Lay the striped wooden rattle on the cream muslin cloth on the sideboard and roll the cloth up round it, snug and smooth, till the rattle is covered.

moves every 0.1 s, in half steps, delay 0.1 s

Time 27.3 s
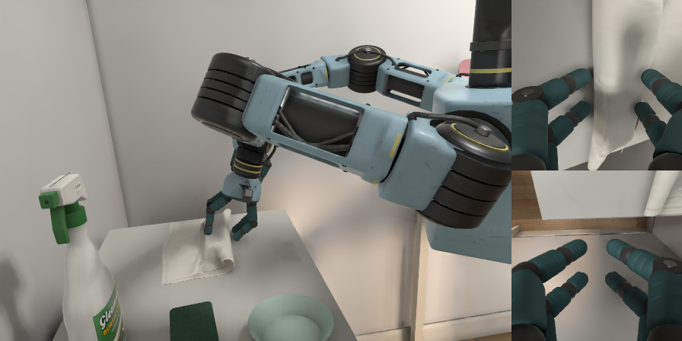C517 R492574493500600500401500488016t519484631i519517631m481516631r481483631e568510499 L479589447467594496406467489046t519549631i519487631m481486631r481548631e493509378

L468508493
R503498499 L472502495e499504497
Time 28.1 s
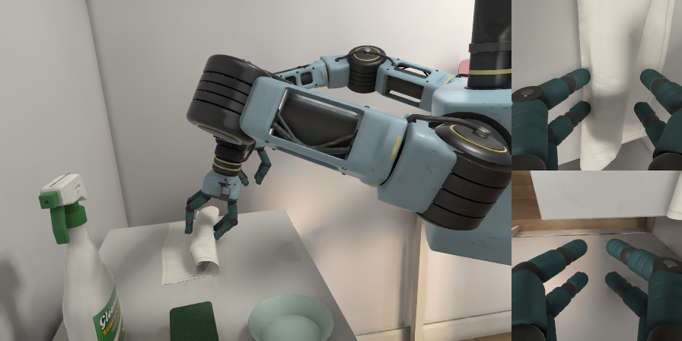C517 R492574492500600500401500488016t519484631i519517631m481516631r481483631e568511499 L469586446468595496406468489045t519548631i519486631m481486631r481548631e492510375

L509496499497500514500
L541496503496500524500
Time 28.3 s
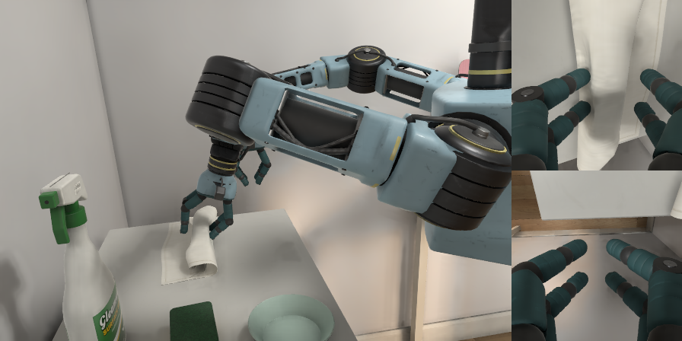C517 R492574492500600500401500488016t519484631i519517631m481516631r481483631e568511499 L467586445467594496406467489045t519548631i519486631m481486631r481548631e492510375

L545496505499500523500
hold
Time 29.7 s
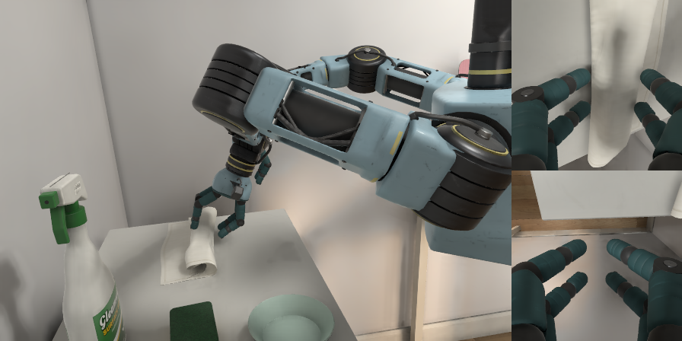C517 R492574492500600500401500488022t519481631i519519631m481519631r481481631e568511499 L472586446457590495411456490045t519548631i519486631m481486631r481547631e494507378

L498510499
L491504497
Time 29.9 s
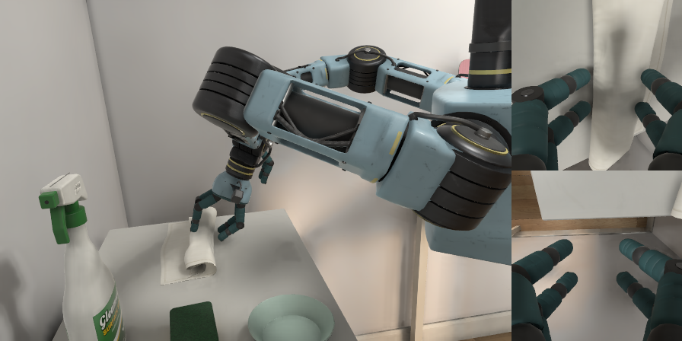C517 R492574492500600500401500488045t519469631i519530631m481530631r481470631e568511499 L472587446456590494411456489046t519549631i519486631m481486631r481549631e494508378

L476504496
L468506495
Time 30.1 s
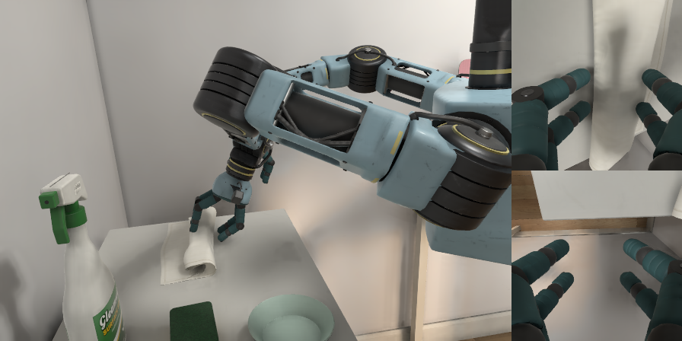C517 R492574492500600501401500488049t519467631i519532631m481532631r481468631e568511499 L472587446456590495411456489047t519549631i519486631m481486631r481549631e494508378

L466510495
L470512494t500497500
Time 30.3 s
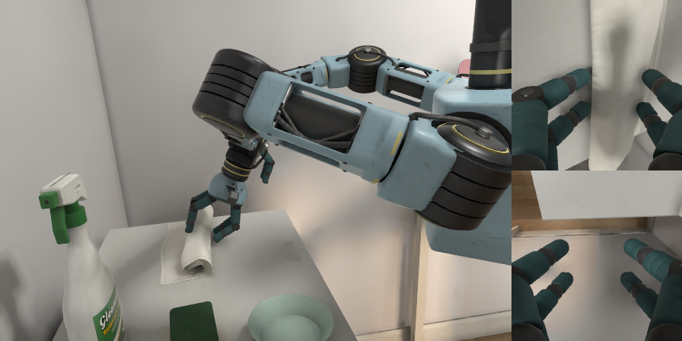C517 R492574492500600500401500488049t519467631i519533631m481532631r481467631e568511499 L469588446456590494411456489047t519549631i519486631m481486631r481550631e494509378

L472510495
L474500495
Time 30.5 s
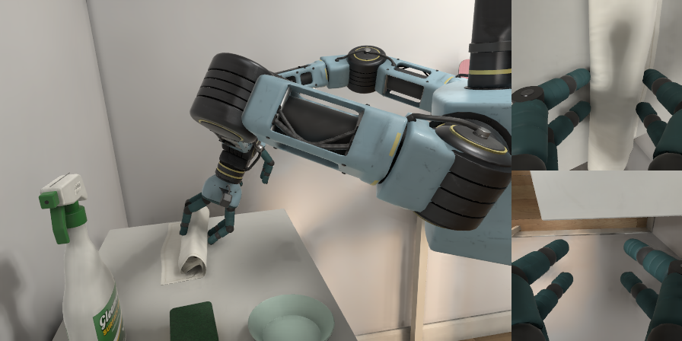C517 R492574492500600500401500488049t519467631i519533631m481532631r481467631e568511499 L466589445457590494411456490046t519548631i519486631m481486631r481549631e493510378

L476492496t500499500
L479486495
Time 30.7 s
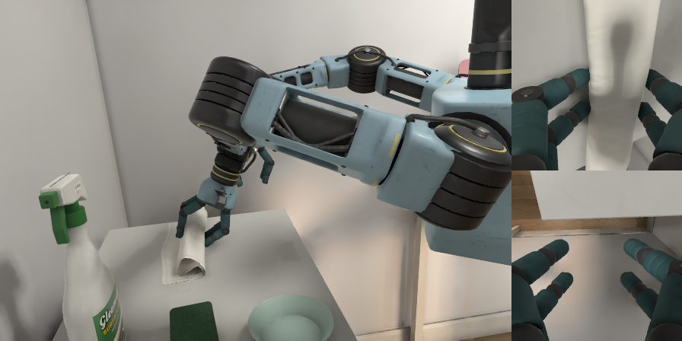C517 R492574492500600500401500488049t519467631i519533631m481532631r481467631e568511499 L463589445457590494411457490045t519547631i519486631m481486631r481548631e493511377

L479486495
L477490494
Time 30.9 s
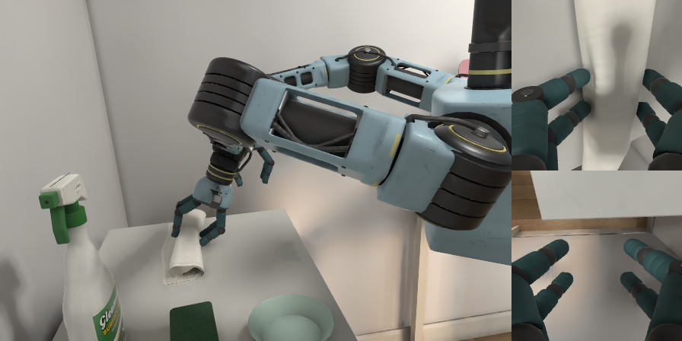C517 R492574492500600500401500488049t519467631i519533631m481532631r481467631e568511499 L461588445457590495411457490044t519547631i519486631m481486631r481548631e493511377

L478496497501500498500
L498494499502500488500
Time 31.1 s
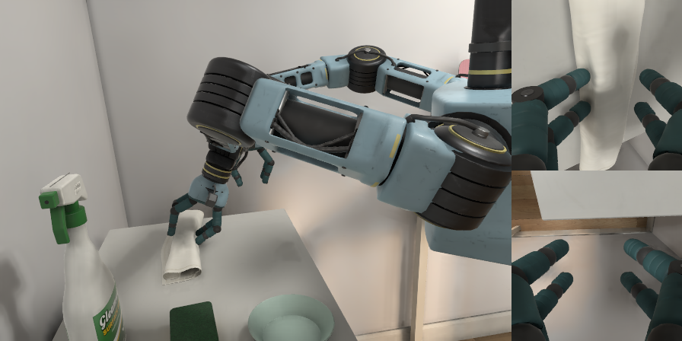C517 R492574492500600500401500488049t519467631i519533631m481532631r481467631e568511499 L459587444457590495411457490044t519547631i519486631m481486631r481548631e492511376

L518494502503500478500
L523500501503500478500
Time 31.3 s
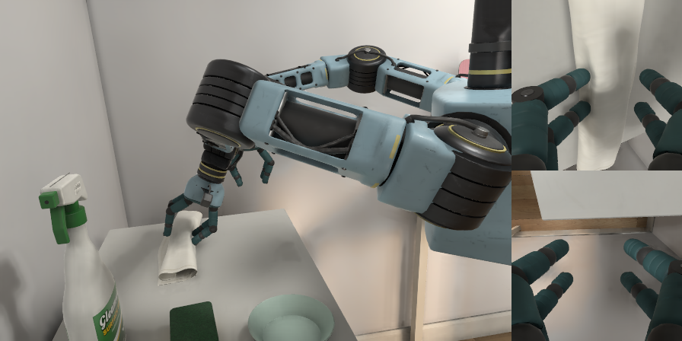C517 R492574492500600500401500488049t519467631i519533631m481532631r481467631e568511499 L458587444459591495410459490044t519547631i519486631m481486631r481548631e492511376

L513514500
hold
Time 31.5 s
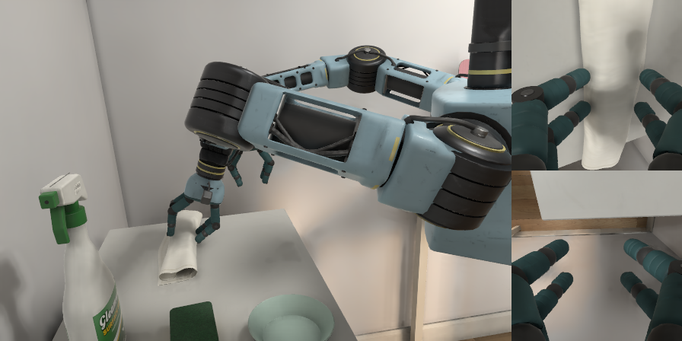C517 R492574492500600500401500488049t519467631i519533631m481532631r481467631e568511499 L460587445466594496407466489044t519547631i519486631m481486631r481547631e492512375

L498508499
L491506497
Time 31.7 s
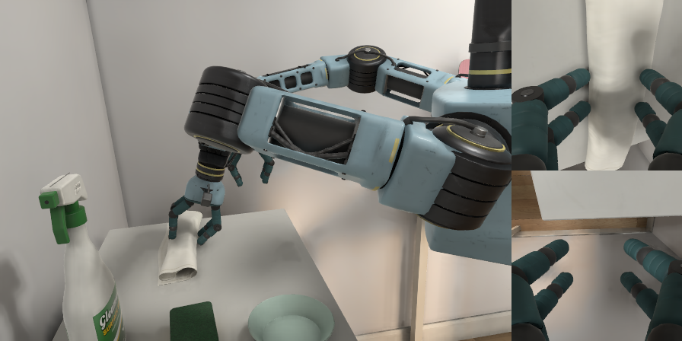C517 R492574492500600500401500488049t519467631i519533631m481532631r481467631e568511499 L460588445468595496406468489045t519547631i519486631m481486631r481548631e491513375

L479506495
L470508494
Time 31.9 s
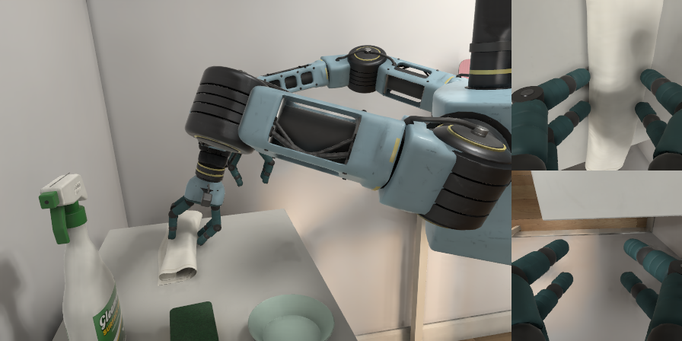C517 R492574492500600500401500488049t519467631i519533631m481532631r481467631e568511499 L460588445467594496406467489045t519548631i519486631m481486631r481548631e491513375

L467510493
L470508494
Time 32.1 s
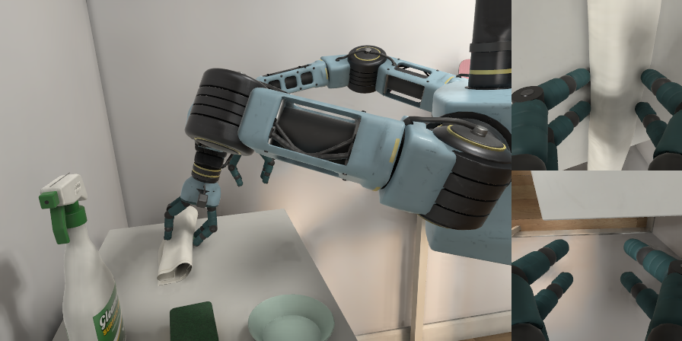C517 R492574492500600500401500488049t519467631i519533631m481532631r481467631e568511499 L457589444468594496406467489046t519548630i519486631m481486631r481548631e491514375

L474502495
L478488497
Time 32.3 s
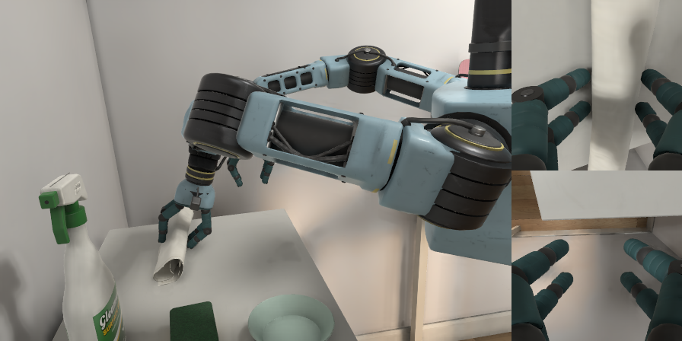C517 R492574492500600500401500488049t519467631i519533631m481532631r481467631e568511499 L454590444468595496406468489045t519548631i519486631m481486631r481548631e491515375

L478476497
L476474496
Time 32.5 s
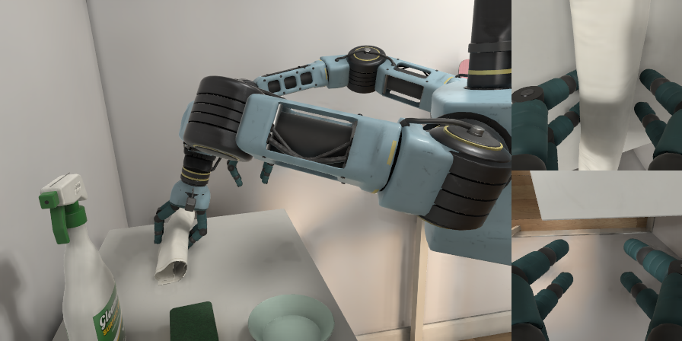C517 R492574492500600500401500488049t519467631i519533631m481532631r481467631e568511499 L452590444468595496406468489045t519547631i519486631m481486631r481548631e491516375

L472478495
L475488494
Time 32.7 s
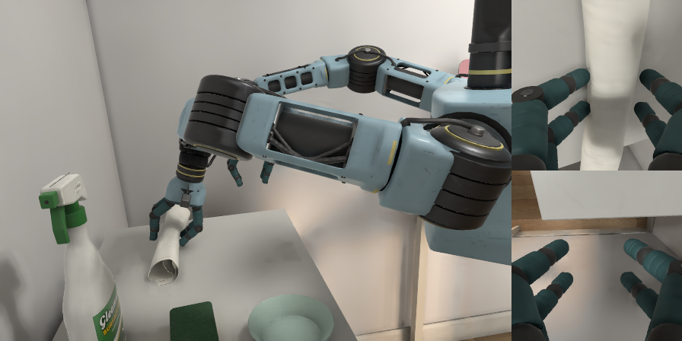C517 R492574492500600500401500488049t519467631i519533631m481532631r481467631e568511499 L450587444468595496406468489045t519547631i519486631m481486631r481548631e491515375

L480490495
L492476497
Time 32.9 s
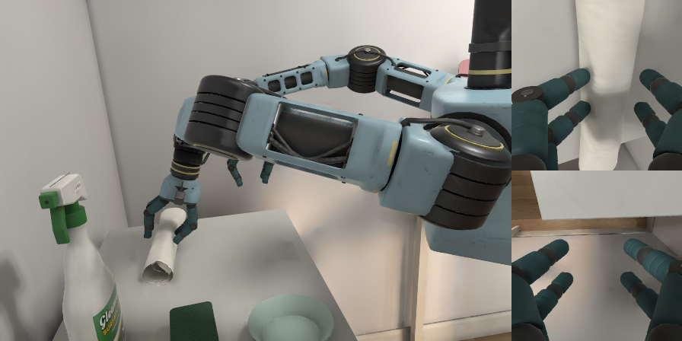C517 R492574492500600500401500488049t519467631i519533631m481532631r481467631e568511499 L447586443468595496406468489045t519547631i519486631m481486631r481548631e491515375

L506456500
L525432502e510464495
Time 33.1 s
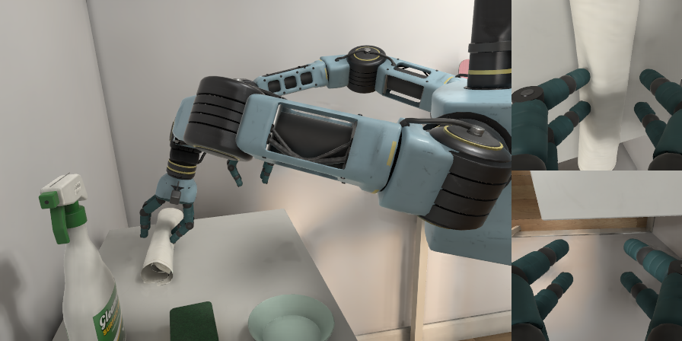C517 R492574492500600500401500488049t519467631i519533631m481532631r481467631e568511499 L446585443468595496406468489045t519547631i519486631m481486631r481548631e491515375

L541416503e515452494
L563412507
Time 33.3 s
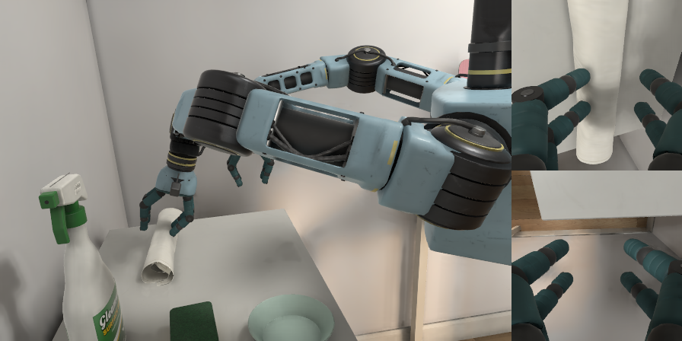C517 R492574492500600500401500488049t519467631i519533631m481532631r481467631e568510499 L447580443468595496406468489045t519547631i519486631m481486631r481548631e491513374

L579418510
L589434511
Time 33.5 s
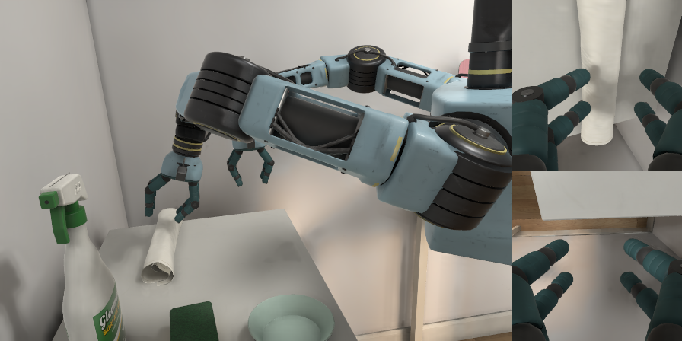C517 R492574492500600500401500488049t519467631i519533631m481532631r481467631e568510499 L452572444468595496406467489045t519547631i519486631m481486631r481548631e493507373

L583450509
L559472505
